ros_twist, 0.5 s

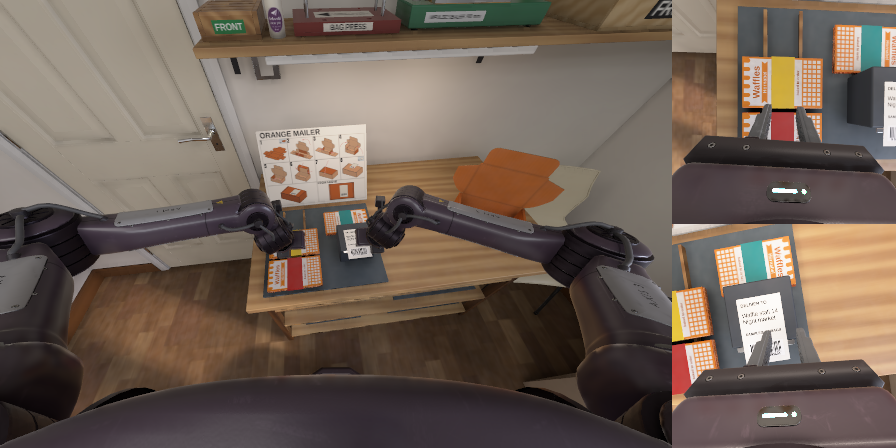R 527 -106 120, 46 2 -89, 5 -100 0, 35. L 513 145 120, 47 3 -88, 6 -100 0, 35. Base. Head 0 52. Camera 131 3 708, 62 0 -79, 0 -100 0

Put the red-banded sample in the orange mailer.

right_twist: {linear: {x: 0.000, y: -0.001, z: 0.000}, angular: {x: 0.00, y: 0.00, z: 0.00}}
right_gripper: {position: 0.035}
left_twist: {linear: {x: 0.000, y: -0.001, z: 0.000}, angular: {x: 0.00, y: 0.00, z: 0.00}}
left_gripper: {position: 0.035}
cmd_vel: {linear: {x: -0.103, y: 0.108}, angular: {z: 0.151}}
head: {pan: 0.00, tilt: 0.00}
